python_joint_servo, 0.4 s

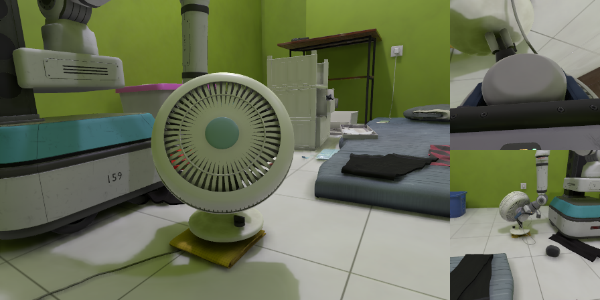R joints 77 73 111 38 -51 29, 76 -542 160, -34 -66 -67, 67 -67 32, 87. Torso joints 33. Camera -417 -866 309, 81 55 -19, 55 -83 -5
arm.servo_j([1.342, 1.280, 1.934, 0.667, -0.894, 0.511])
arm.gripper.move(0.087)
torso.move(0.033)

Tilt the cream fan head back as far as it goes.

arm.servo_j([1.336, 1.279, 1.938, 0.678, -0.910, 0.505])
arm.gripper.move(0.078)
